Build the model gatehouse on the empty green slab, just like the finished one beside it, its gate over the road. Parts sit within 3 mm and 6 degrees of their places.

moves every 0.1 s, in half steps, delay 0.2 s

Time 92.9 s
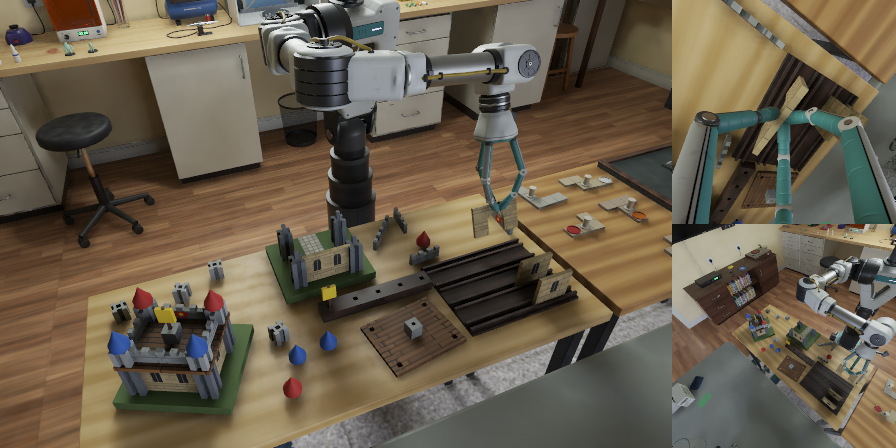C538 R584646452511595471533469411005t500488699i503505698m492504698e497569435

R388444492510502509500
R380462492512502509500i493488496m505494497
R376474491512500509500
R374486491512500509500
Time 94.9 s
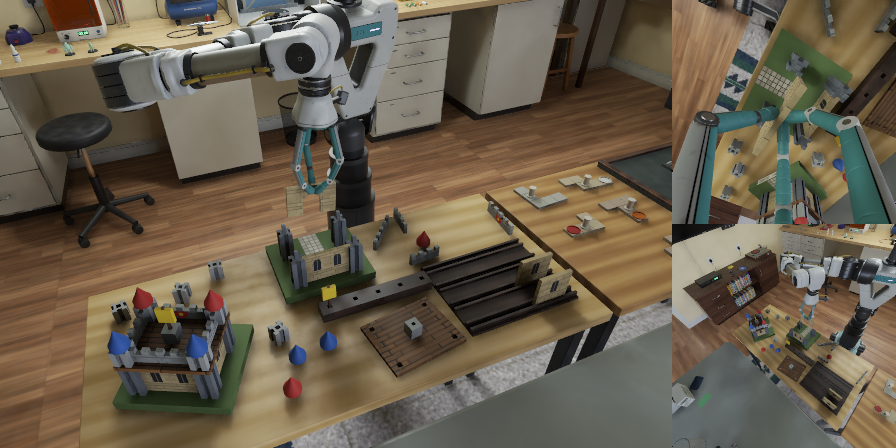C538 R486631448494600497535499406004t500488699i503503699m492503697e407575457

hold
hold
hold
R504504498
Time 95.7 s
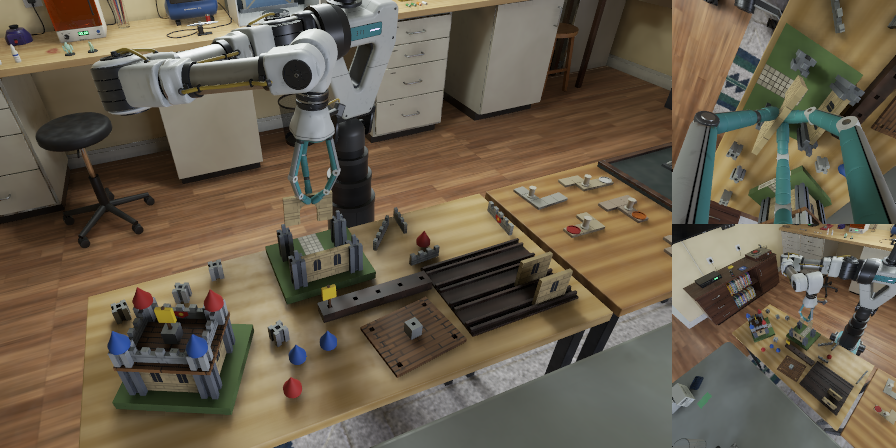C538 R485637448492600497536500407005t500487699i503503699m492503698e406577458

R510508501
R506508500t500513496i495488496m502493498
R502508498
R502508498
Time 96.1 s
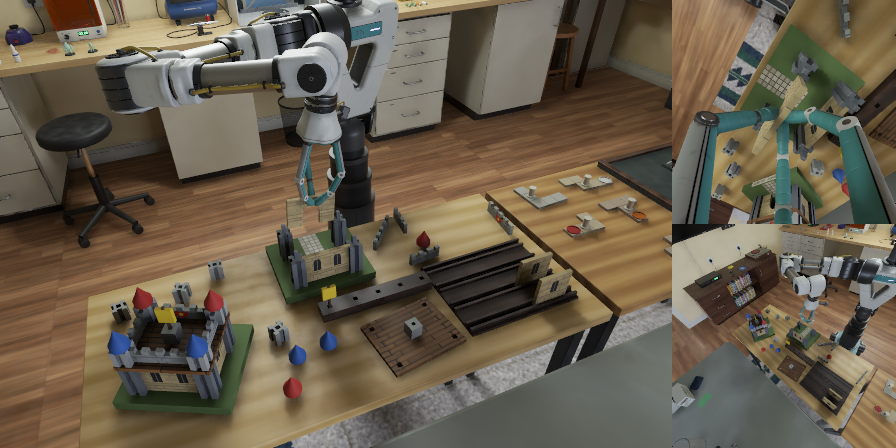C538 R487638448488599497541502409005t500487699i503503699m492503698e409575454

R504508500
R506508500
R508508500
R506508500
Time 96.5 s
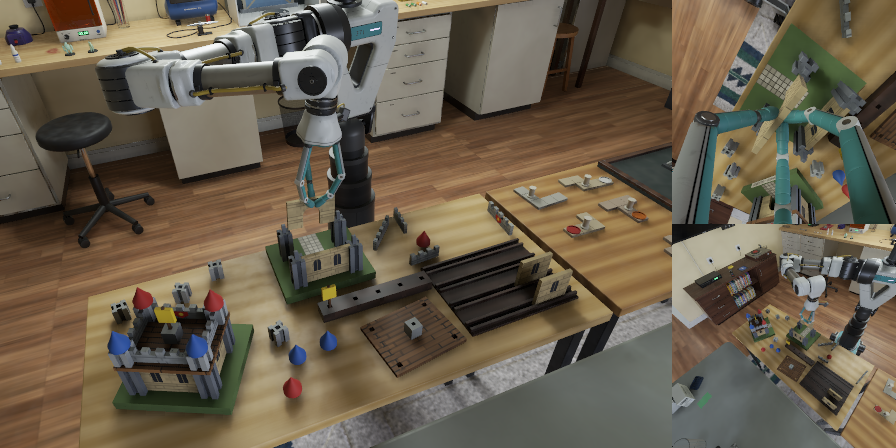C538 R487639448488599497541503409005t500487699i503503699m492503698e409575454

R506508500
R502510498
R500510498500500498500
R498512496502500496500
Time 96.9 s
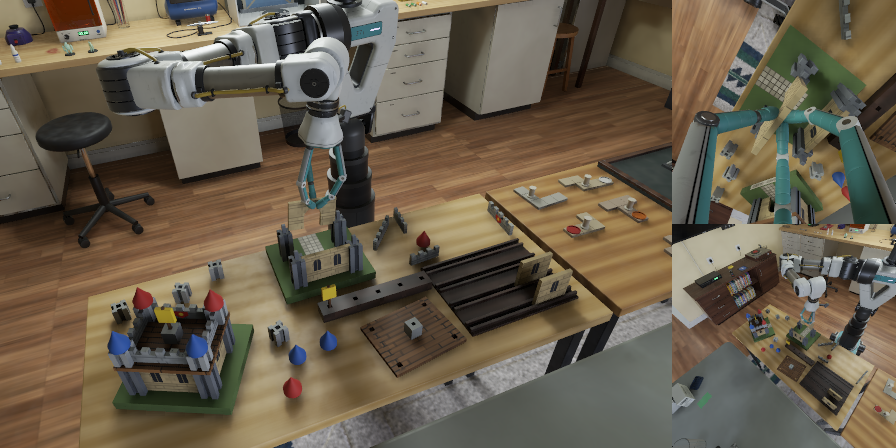C538 R487640449488599497541503409005t500487699i503503699m492503698e410576454

R496512496502500494500
R496514496502500492500
R498514496502500492500
R498514498502500494500
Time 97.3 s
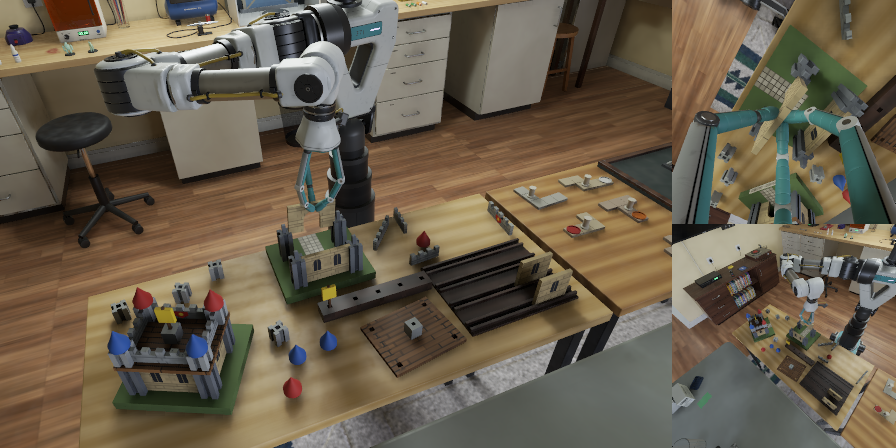C538 R487642448491600498542502409005t500487699i503503699m492503698e408576455

R498514498502500494500
R500516498
R500516498
R502516498
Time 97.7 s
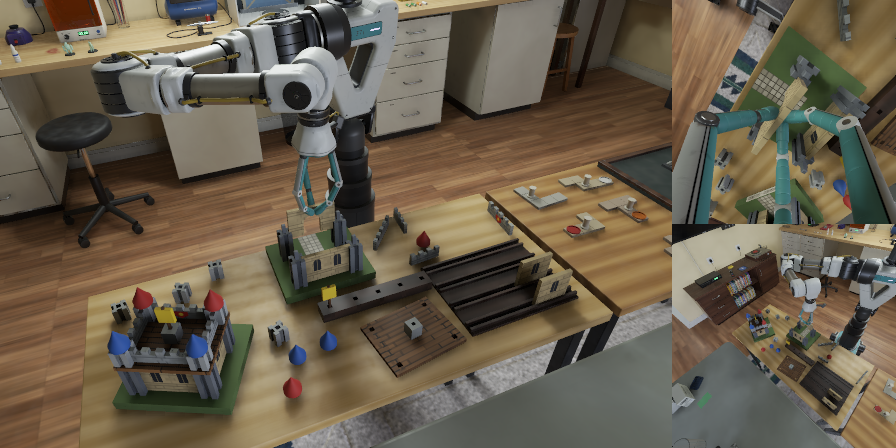C538 R486644448495600500542502409005t500487699i503503699m492503698e405578458

R504514498
R504514500
R502514500
R502516498
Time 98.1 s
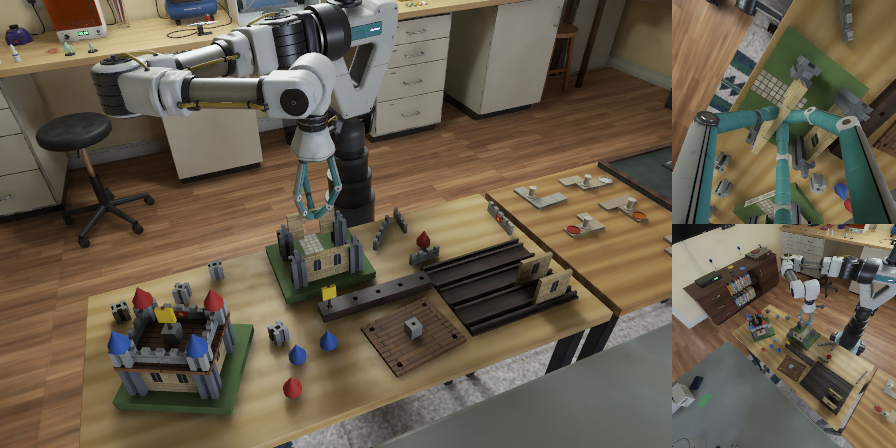C538 R486646448495600500542502409005t500487699i503503699m492503698e404579459

R502516498
R502516498
R504514498
R504514500
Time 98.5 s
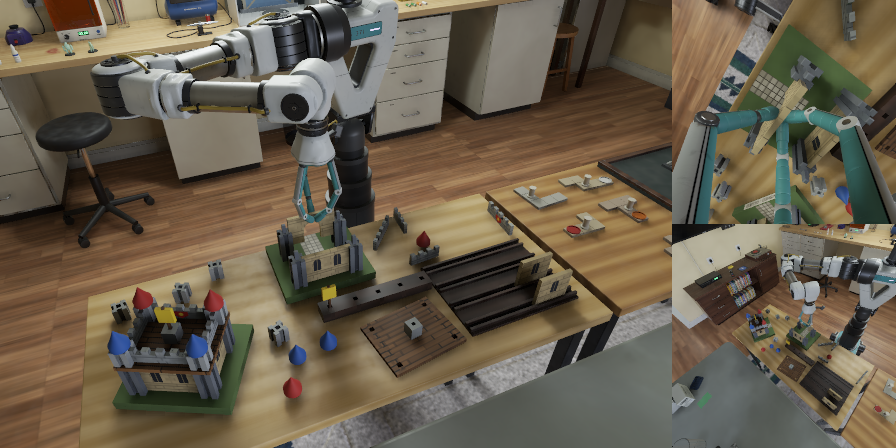C538 R486649448495600500542502409005t500487699i503503699m492503698e404579459

R504514500
R502516498
R502516498
R502516498
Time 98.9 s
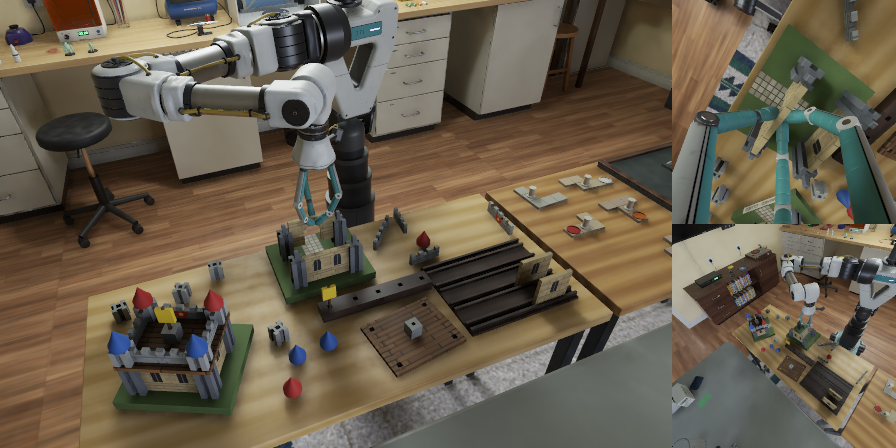C538 R486651448495600500542502409005t500487699i503503699m492503698e404580459

R504514498
R504514498
R504514498
R502516500
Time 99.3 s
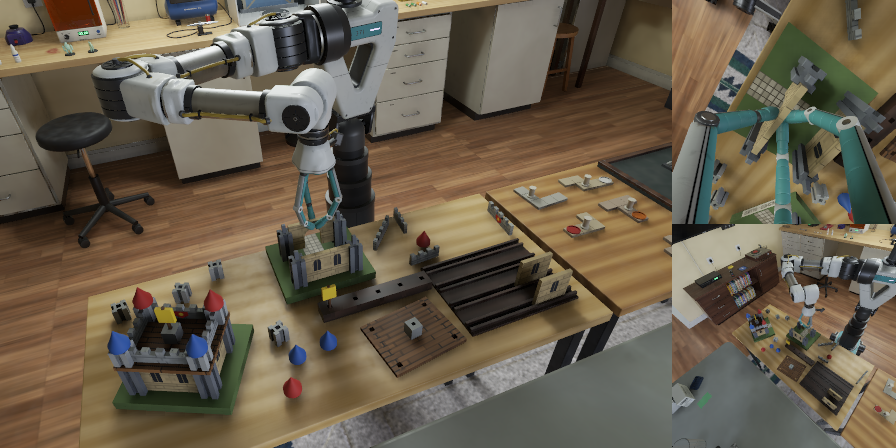C538 R486653448495600500542502409005t500487699i503503699m492503698e404580459

R502516500
R502514500
R502510498
R502508498
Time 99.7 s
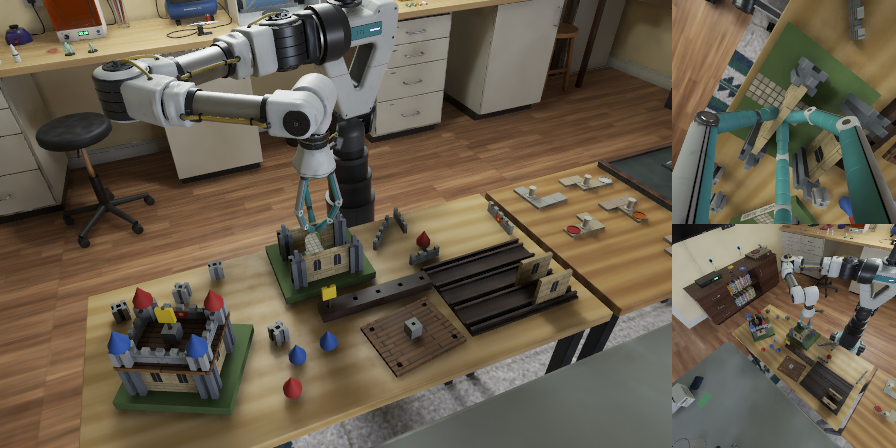C538 R486656448495600500542502409005t500487699i503503699m492503698e404581459

hold
hold
hold
Rt500510496i497492497m502496498
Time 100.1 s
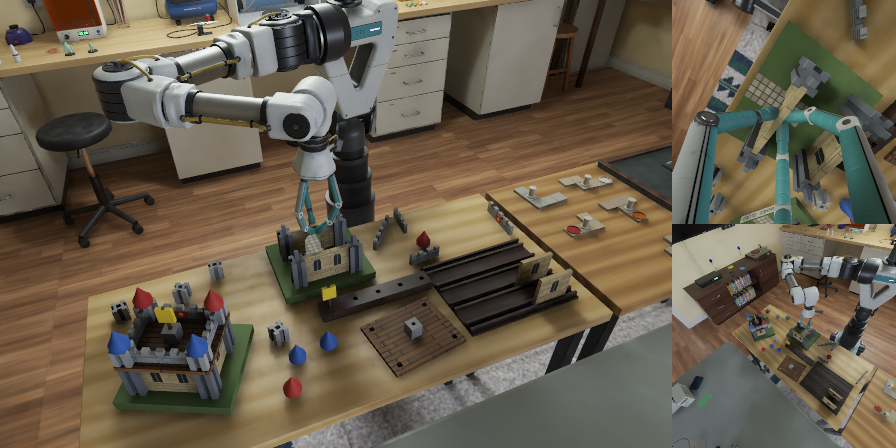C538 R486657448495600500542502409005t500487699i503504699m492503698e404581459

Rt500503499i499498499m501499499
Rt500499500i501500500m499500500
Rt500499500i501500500m498500500
Rt500498500i502500500m498501500
Rt500498500i503501500m497501500
Rt500494500i509504500m494504501
Rt500490500i517508500m490507501
Rt500493500i514506500m492506501
Rt500498500i508504501m495504501
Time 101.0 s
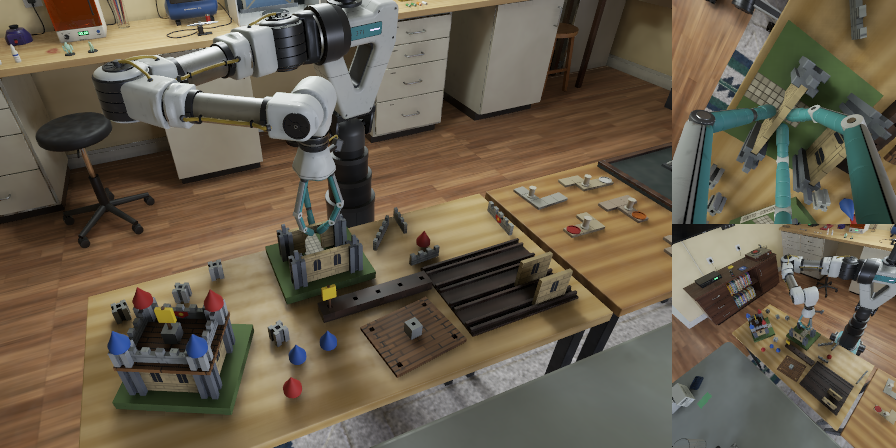C538 R486657448495600500542502409017t500481700i509507699m487506698e404581459

R504500498t500501500
R504486498
R506470498
R512452497
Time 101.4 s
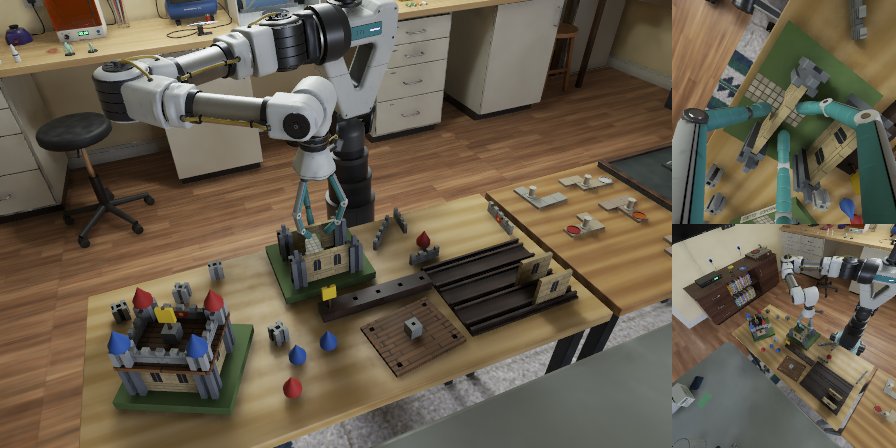C538 R486656448495600500542502409034t500477700i520512700m480511699e404581459

R524444495500502500500
R553450487
R579462480e552478455
R606480472500502500500e577476440
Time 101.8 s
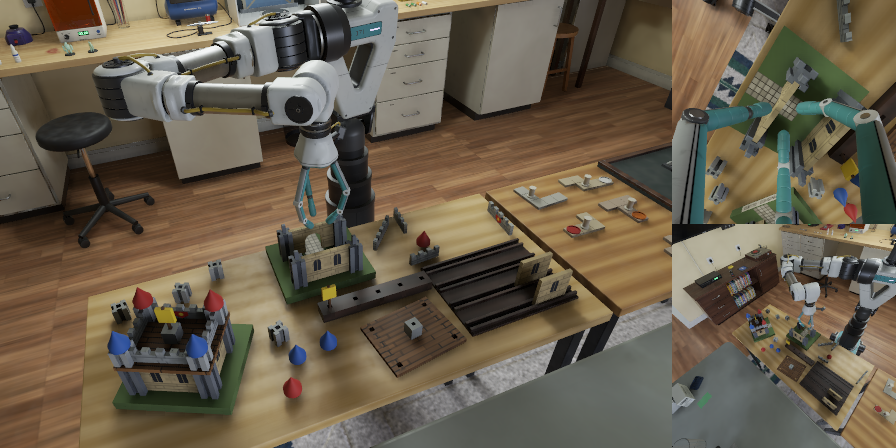C538 R488648448496600500541502409034t500477700i520512700m480511699e405579458

R620492468e592476437
R628498469500504498500e597478441
R630502469
R630502469500504498500
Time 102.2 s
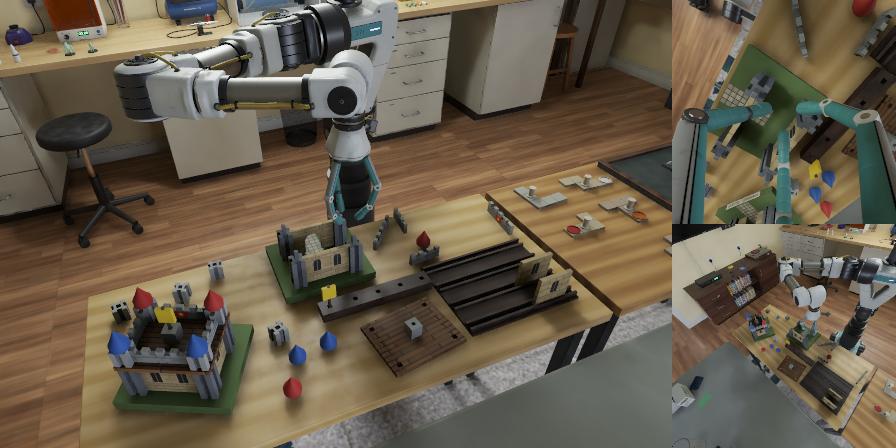C538 R506644443496600500540502408034t500477700i520512700m480511699e420576447

R630502469500504498500
R630502467
R630504467498504496500
R630502467
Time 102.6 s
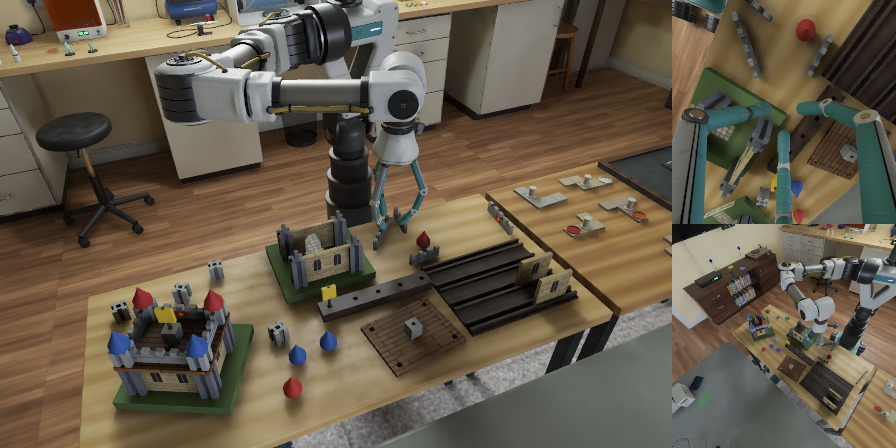C538 R528644438496600501538502407034t500477700i520512700m480511699e441573437

R630502467498504496500
R630502469e603490491
R630504467498504498500e604490498
R630502467498504498500e606490504
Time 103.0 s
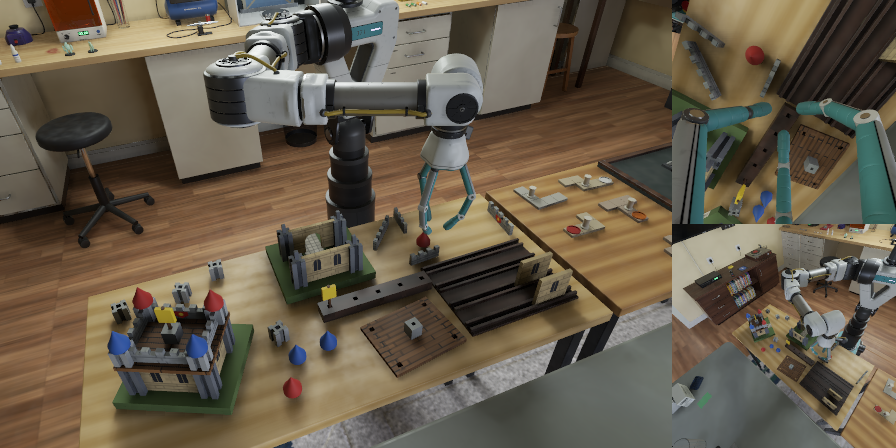C538 R550644432498600501536501407034t500477700i520512700m480511699e462573432

R630502467
R628504469498502498500
R624504469498502496500
R616506470498504496500
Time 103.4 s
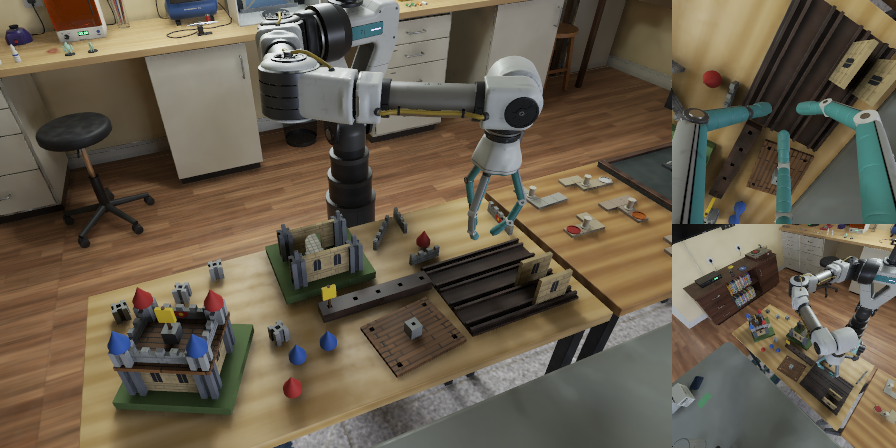C538 R572644427498600501534501406034t500477700i520512700m480511699e484573432

R606510474
R589524477
R569536482
R545546486
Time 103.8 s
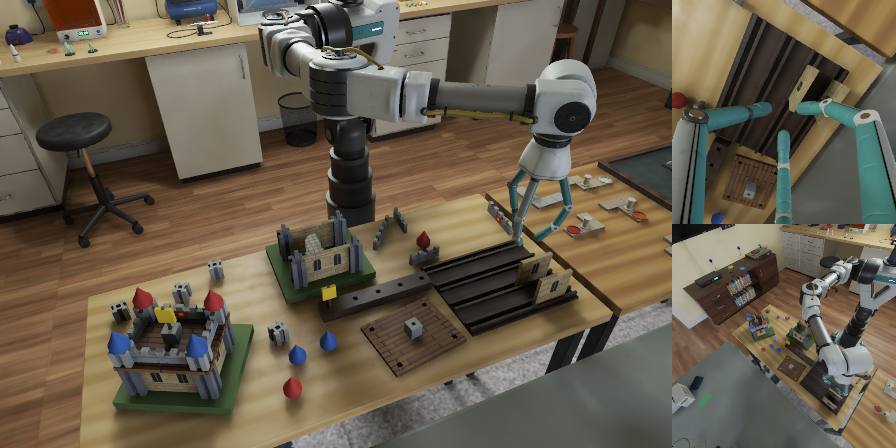C538 R591645422499600501532501405034t500477700i520512700m480511699e504574437

R524546491
R512534497
R506518496
hold
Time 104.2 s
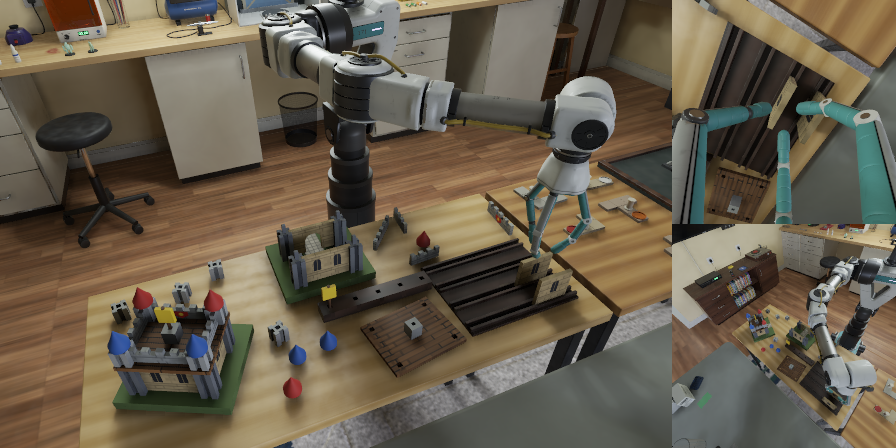C538 R598652420500600500532500405034t500477700i520512700m480511699e514578441

hold
R502506498t500501500i499499500
R502516500t500502499i497498499m502499499
R500526500502496500500t500506498i492495497m508496498
R502536500t500501500i499499500m501500500
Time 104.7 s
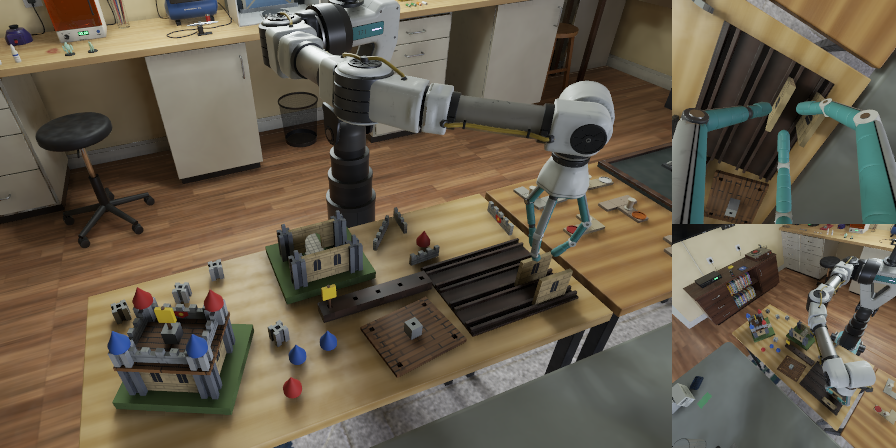C538 R598653420500600500532500405034t500477700i520512700m480511699e514579441

R502538498t500503500i496497499m504498499
R504534498t500499501i503501501m498501501
R504526498t500501500i497498500m503498500
R504518498t500499501i502502501m498501501
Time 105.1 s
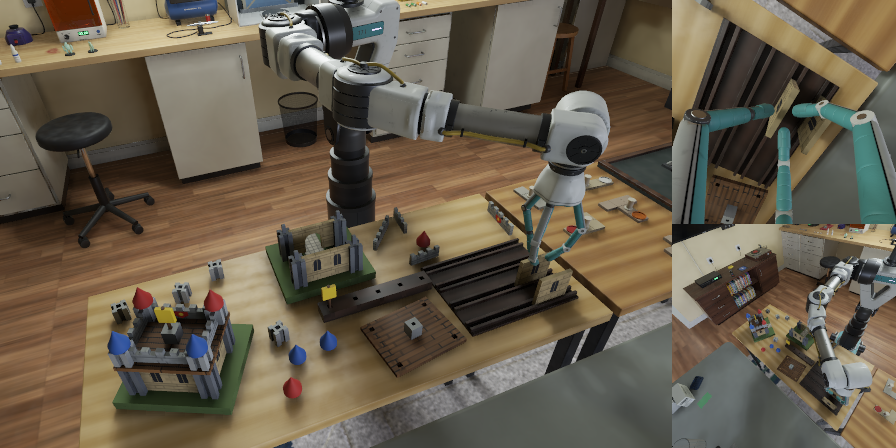C538 R598658421500600501534501406026t500480699i516509699m483510699e513582440

hold
hold
hold
Rt500503500i498498500m502499500
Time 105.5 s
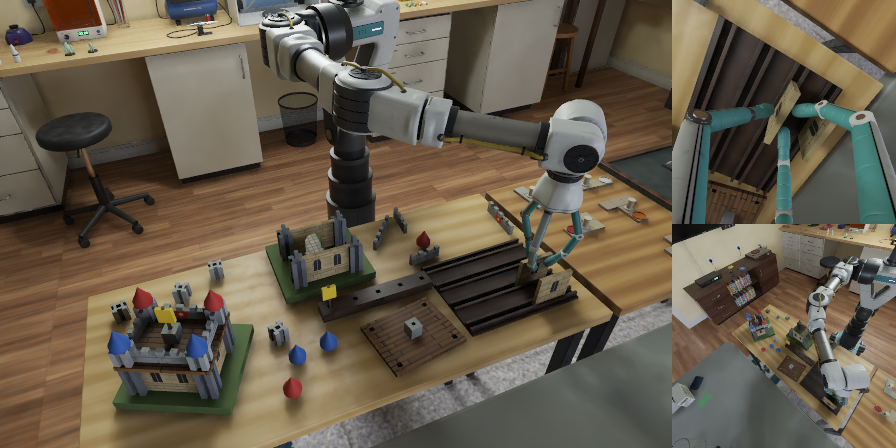C538 R598661421500600501534501406026t500480700i516509699m484509699e513583441

Rt500506500i496497500m504498500
hold
Rt500506500i496498500m504498500
Rt500506500i496498500m504498500
Rt500506499i496498500
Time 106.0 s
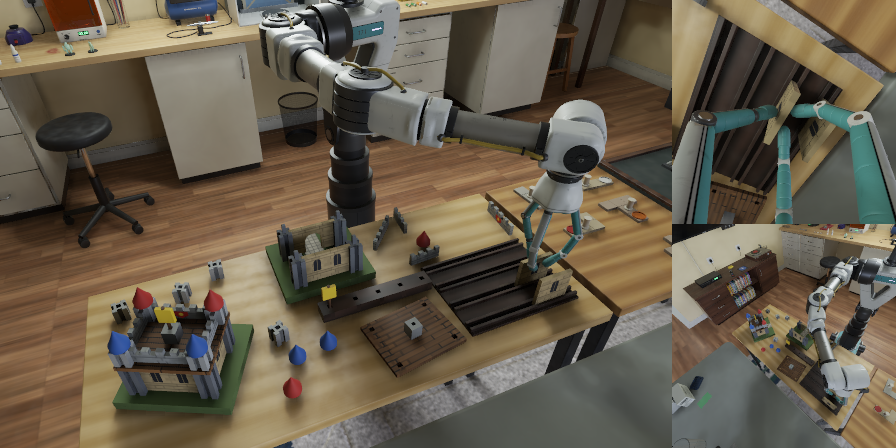C538 R598661421500600501534501406019t500485700i513508699m486508699e513583441

Rt500501499i500499500m504497500
Ri501500500m504497500
hold
Rm500499500
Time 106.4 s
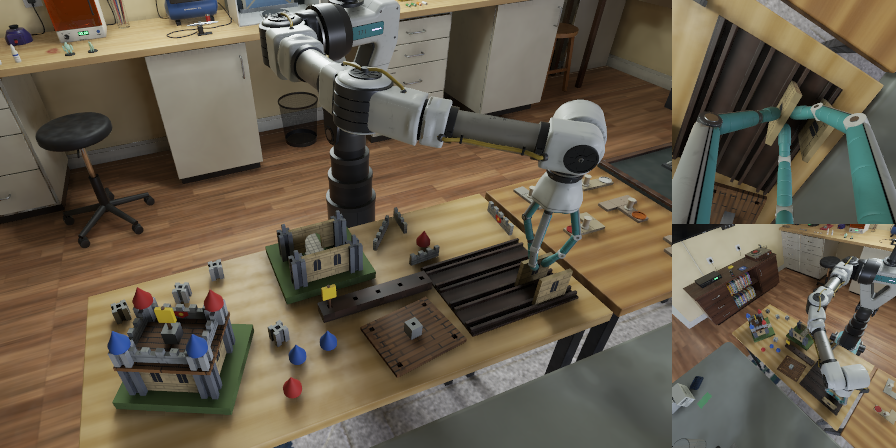C538 R598661421500600501534501406012t500489700i511507700m489507700e513583441

Rt500505499i494496498m504496498
Rt500509497i489493496m509493496
R504500498t500512496i486491494m514491494
R502488498i490493496
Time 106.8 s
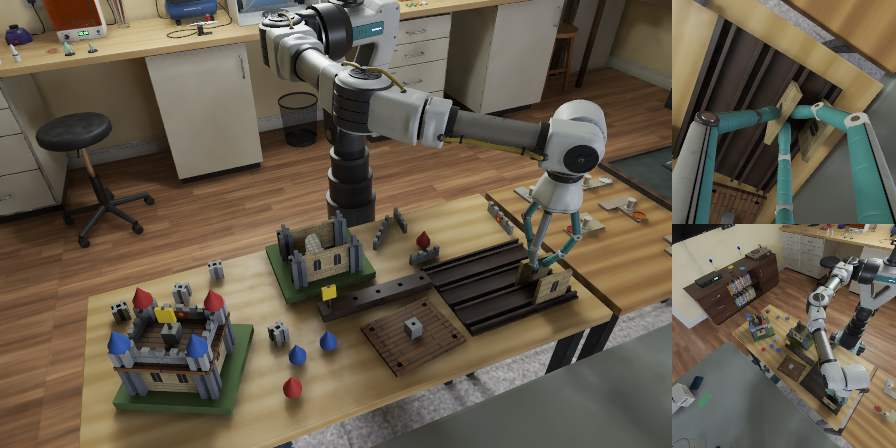C538 R598661421500600501534501406012t500488699i511507700m491506700e513583441

R502472498t500513496i494493497m509491496
R502452498500504500500t500512496m507491496
R498438498500510500500t500511496i494492497m507490496
R488422499502516500500
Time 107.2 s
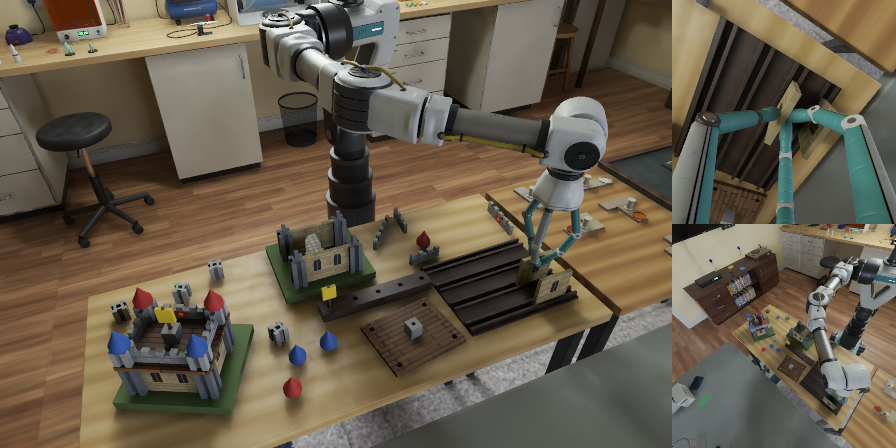C538 R598658421500600501534501406004t500489699i506505698m496505698e513582440

R472412500502522502500
R448408503502528502500i495492497m506489496
R424414506502534502500
R400430507504540502500
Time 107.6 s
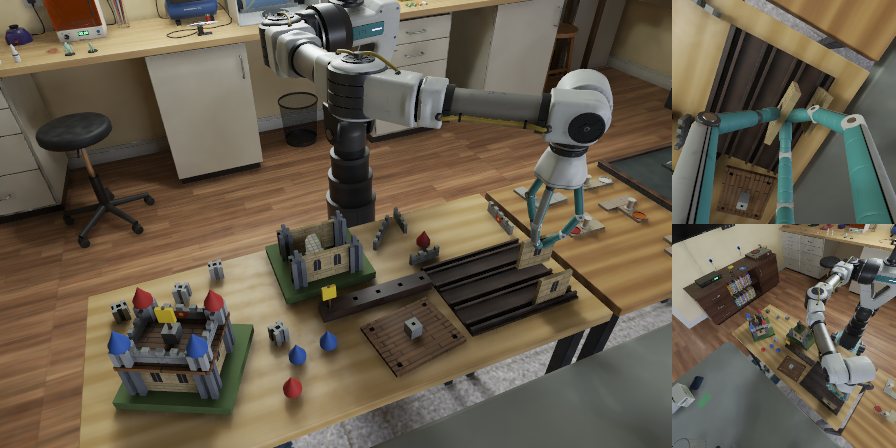C538 R595646421500600501526501404004t500489699i506505698m495505698e510576439

R385446508504542502500
R377466507504544504500t500512496i496492498m505489496e367472477
R373478509504546504500e361474485
R371490509504548504500
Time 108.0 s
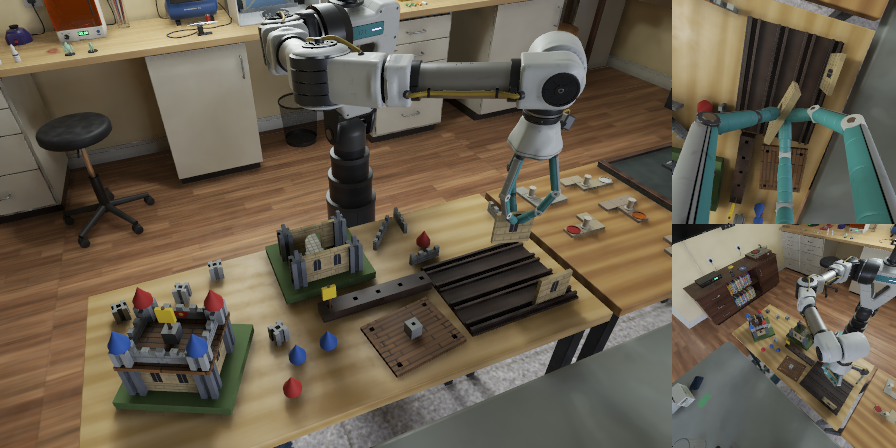C538 R579632422500600502504502400004t500488699i506505698m495504698e494569435

R371496509504550504500
R371502509506550506500i497491497
R371502509506552506500
R371502509504552506500
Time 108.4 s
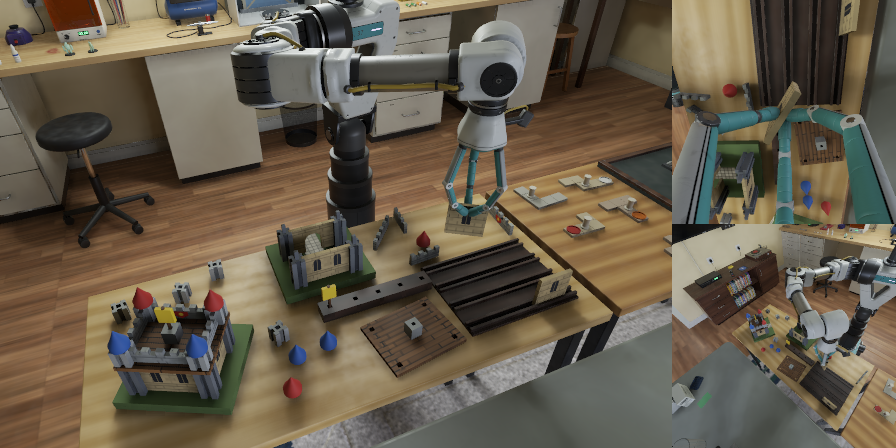C538 R557629424500600503476503403004t500488699i506504698m495504698e471566432

R369502511504550506500t500513495i498492498m504489497
R369502511504550506500
R369504509504550506500
R371504509502548506500e365510553
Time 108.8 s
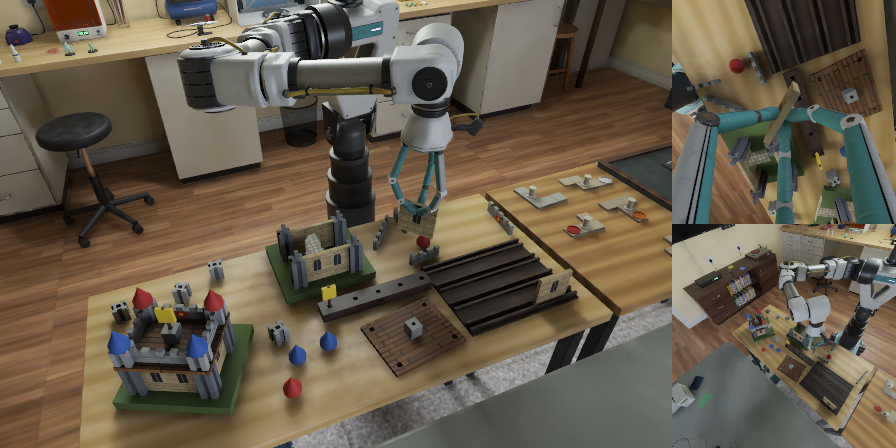C538 R534629426498600506448504415004t500488699i506504698m495504698e450568435

R371502509502546506500e369508561
R371502509502544506500
R371502509504542506500
R375502509504538506500
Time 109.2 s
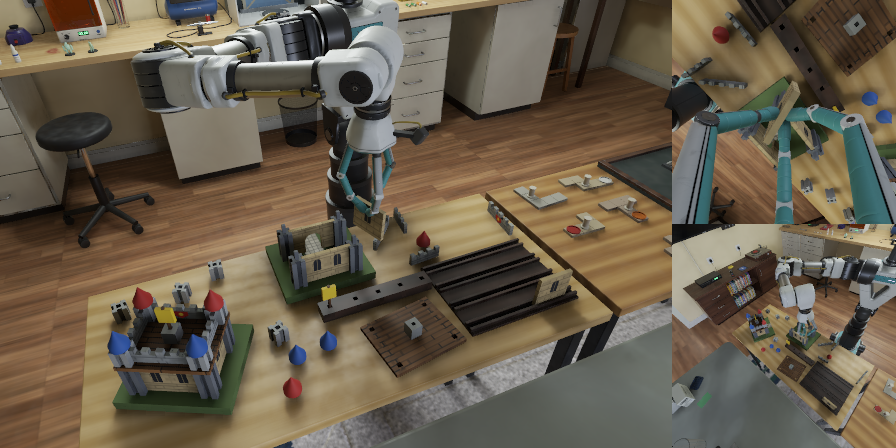C538 R510629428498600507425503433004t500488699i506504698m495504698e429570442

R381502508502534506500
R393502508502530504500
R407504507502524504500
R434518506502518504500
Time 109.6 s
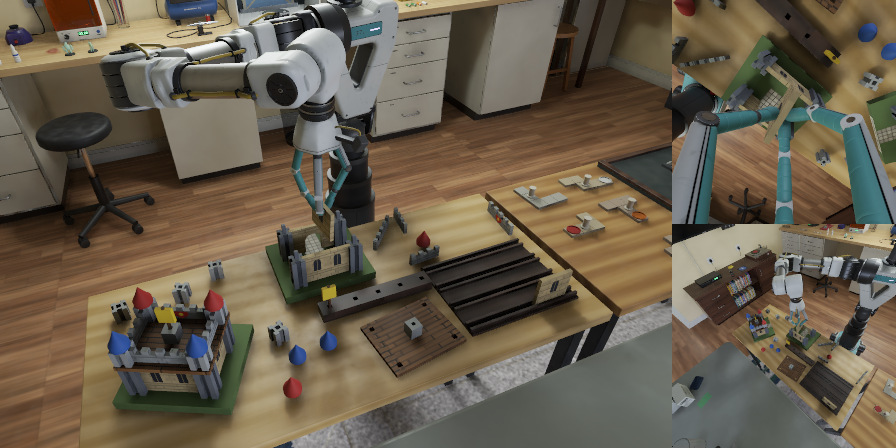C538 R488629429497600509412502453004t500488699i506504698m495504698e411573453

R458534504500512504500
R480542503
R492540502
R498526502
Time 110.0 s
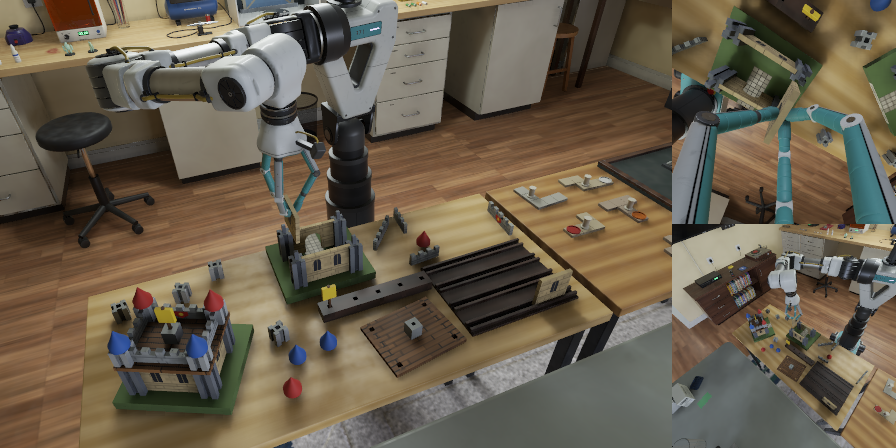C538 R474631431497599510407501464004t500488699i506504698m495504698e402577462

R502514500
hold
hold
hold
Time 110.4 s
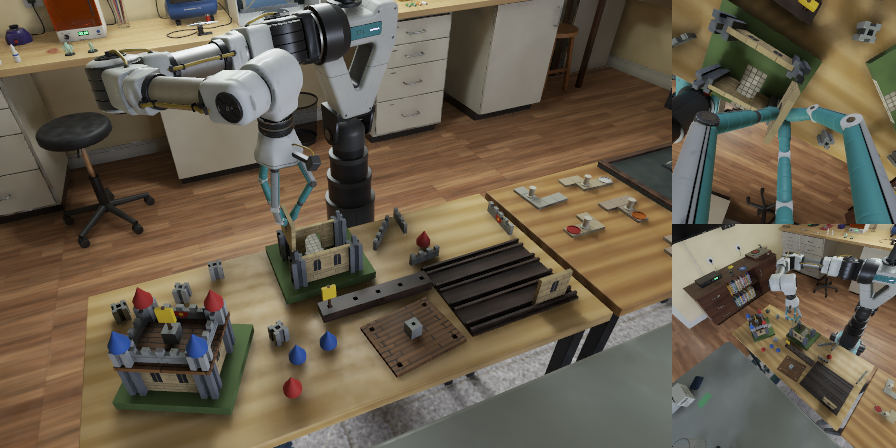C538 R473636431496599510406500465004t500488699i506504698m495504698e400578463

R502504498502502498500
R500508498502504494500
R498512498502504492500t500514495
R498512498
R502510498500502498500
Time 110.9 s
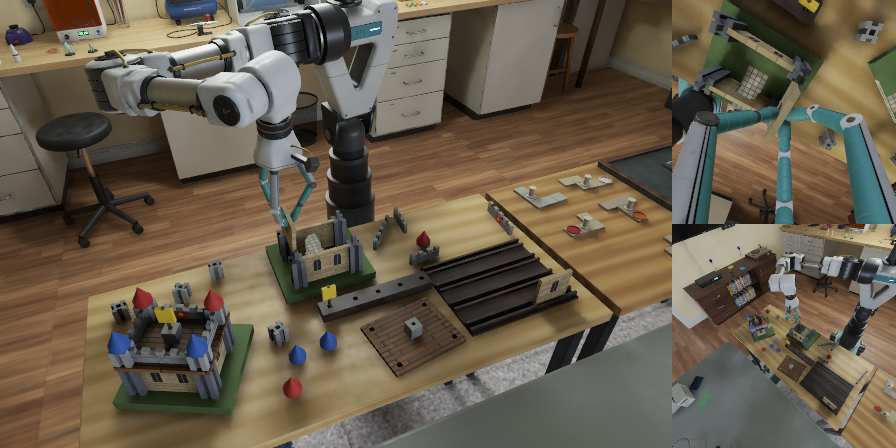C538 R473637431498599511406502466004t500488699i506504698m495504698e400578464

R504510498
R504508498
R504508496
R504508496
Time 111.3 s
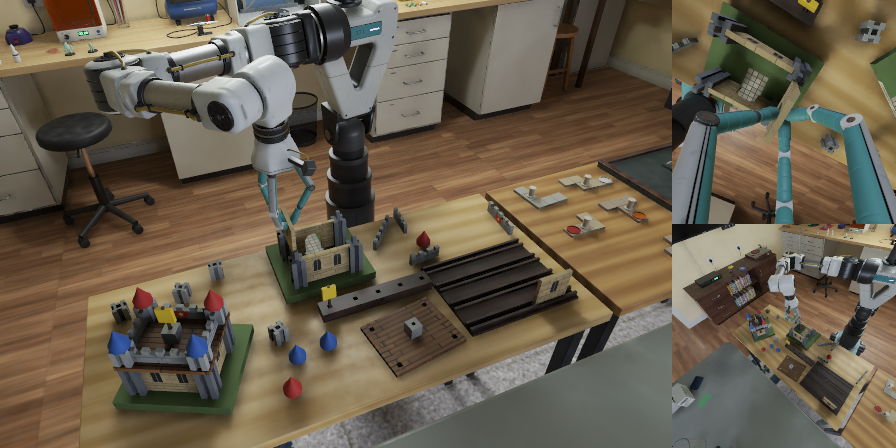C538 R473639431500599511406504467004t500488699i506504698m495504698e399579465

R504508494
R504508496
R502508496
R502508498
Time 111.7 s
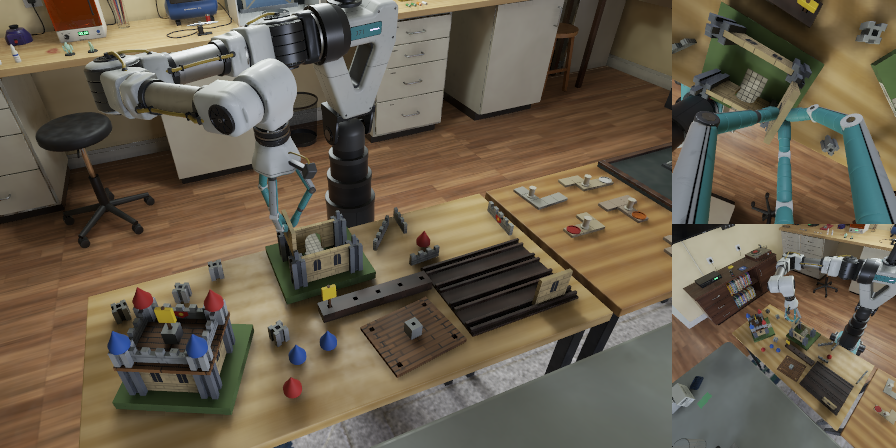C538 R473640431500599511406504467004t500488699i506504698m495504698e399579465

R502510500498500500500
R502512504494500498500
R500512508492500498500
R499512510490500495500
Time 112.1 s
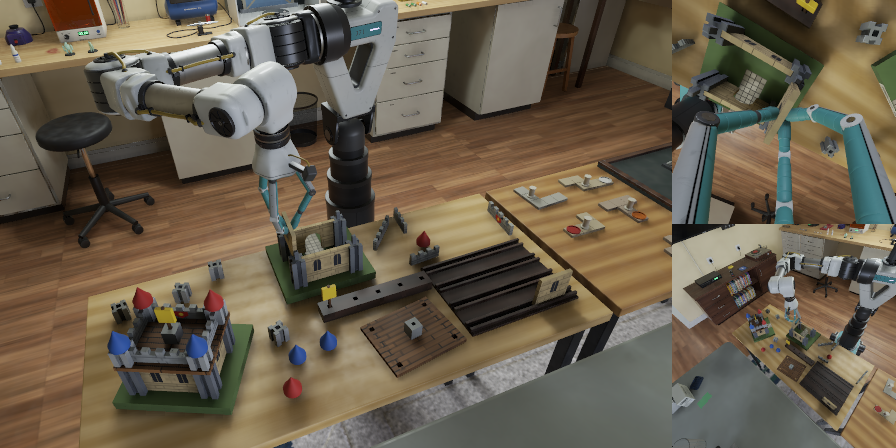C538 R473641431500599510406503467004t500488699i506504698m495504698e399579465

R500512508490500495500
R500514506490500495500
R500516504490500497500
R502516504
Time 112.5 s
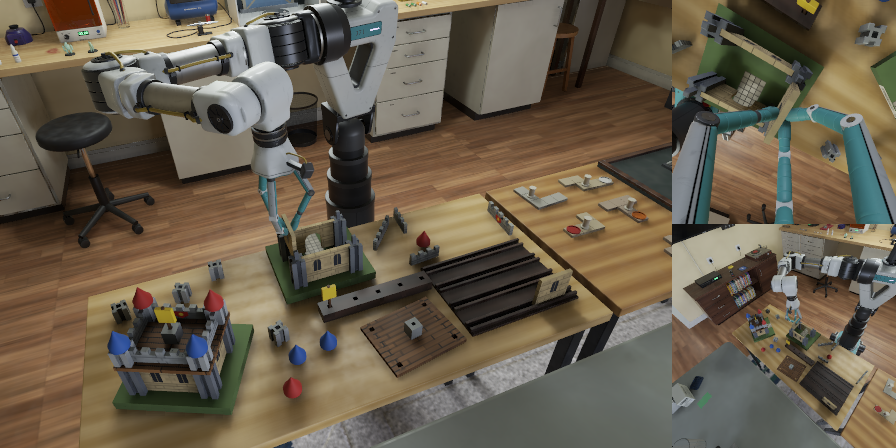C538 R472643432503600505406504467004t500488699i506504698m495504698e396580468

R502516502
R502516500
R502516500
R502514500
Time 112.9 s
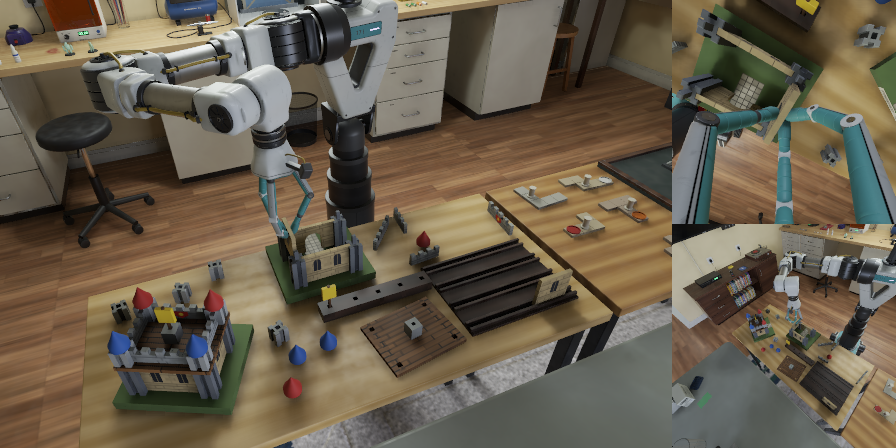C538 R472645432503600501406504467004t500488699i506504698m495504698e394581471

R502514498
R504514498
R504516498
R502516498
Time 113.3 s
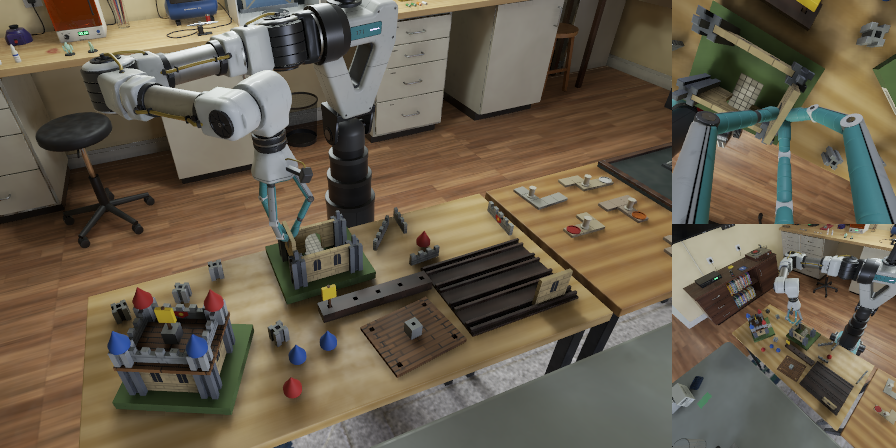C538 R472648433503600501406504467004t500488699i506504698m495504698e394581471

R502516498
R502514498
R502514498
R504514498
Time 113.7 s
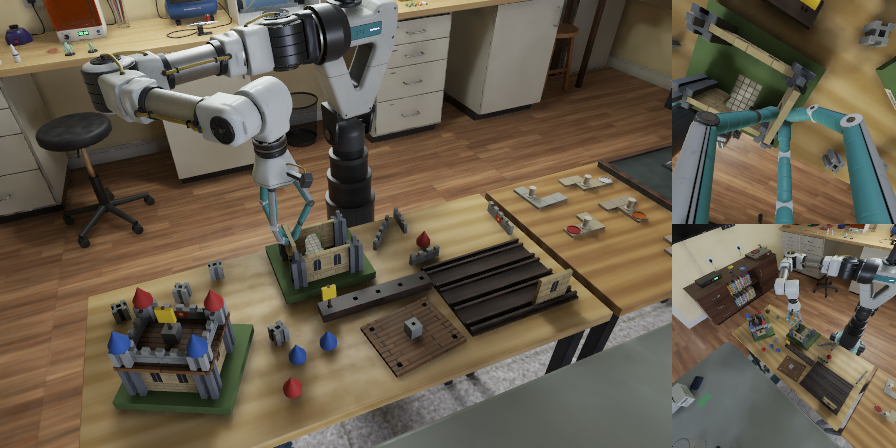C538 R472650432503600501406504467004t500488699i506504698m495504698e394582471

R504514500
R504514500
R502516500
R502516498
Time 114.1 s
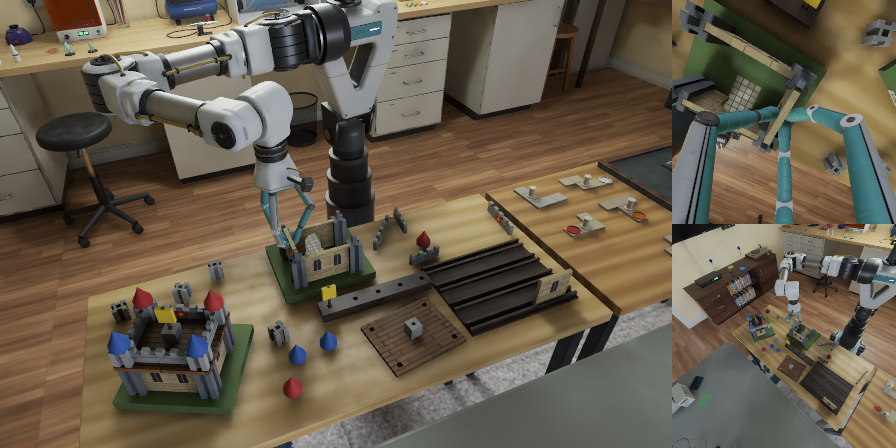C538 R472652432504600501406504467004t500488699i506504698m495504698e394582471

R502516498
R502514498
R502514500
R502514500
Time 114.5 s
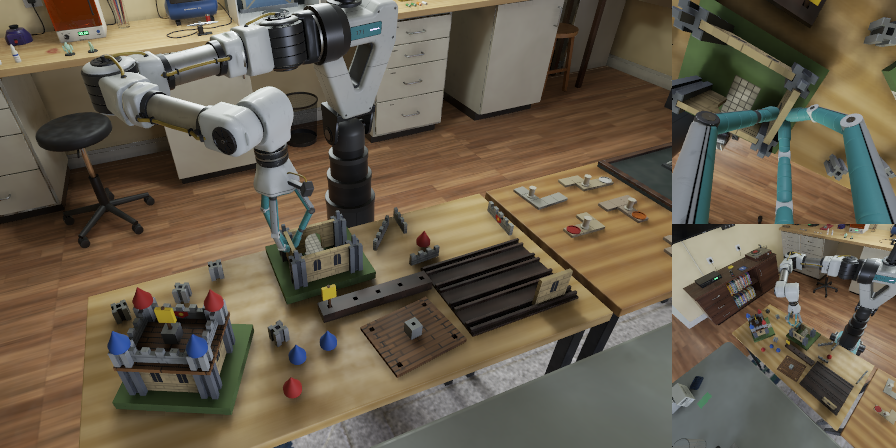C538 R472655432503600501406504467004t500488699i506504698m495504698e394582471

R502512498
R504508498
R504506498
hold
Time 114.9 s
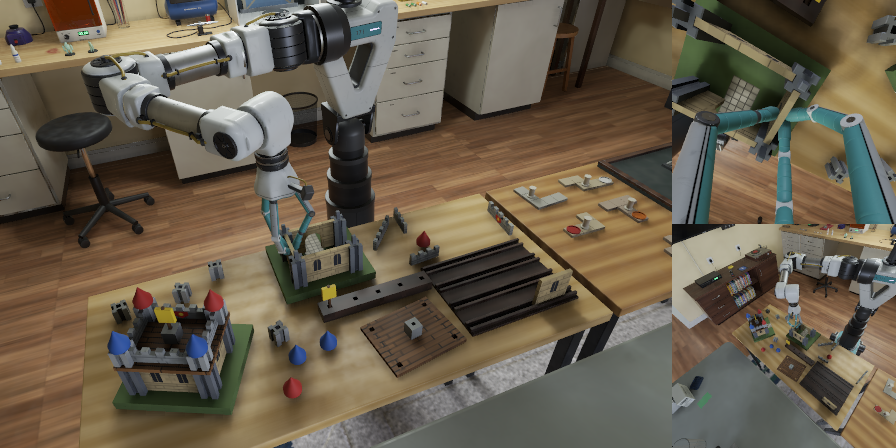C538 R472657432503600501406504467004t500488699i506504698m495504698e394582471

hold
Rt500512496i499494499m503492498
Rt500504498i500498499m501497499
Rt500499500i501500500m499500500
Rt500499500i501500500m499500500
Rt500499500i502501500m498501500
Rt500498500i503501500m497501500
Rt500495500i506503500m493503500
